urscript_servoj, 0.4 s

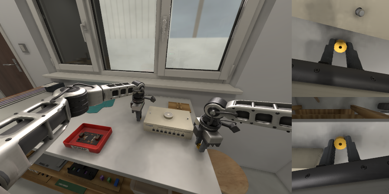R joints 99 35 -111 97 -85 74 -44, 459 -149 25, 0 0 -100, -97 -24 0, 24. L joints 88 22 -98 54 -86 82 123, 584 176 20, 0 0 -100, -100 -2 0, 26. Torso joints 328. Base. Camera 129 22 428, 85 21 -48, 24 -97 0
servoj([1.7200, 0.6147, -1.9287, 1.6925, -1.4755, 1.2882, -0.7688]) # right
rq_move(199) # right
servoj([1.5343, 0.3777, -1.7077, 0.9485, -1.5071, 1.4317, 2.1543]) # left
rq_move(196) # left
set_torso([0.328])
set_base([0.000, 0.000, 0.0000])

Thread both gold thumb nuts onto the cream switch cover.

servoj([1.8137, 0.5963, -1.8223, 1.6268, -1.3731, 1.4499, -1.4018]) # right
rq_move(216) # right
servoj([1.6410, 0.3858, -1.6774, 0.9717, -1.4714, 1.5399, 2.3110]) # left
rq_move(216) # left
set_base([0.000, 0.000, 0.0002])
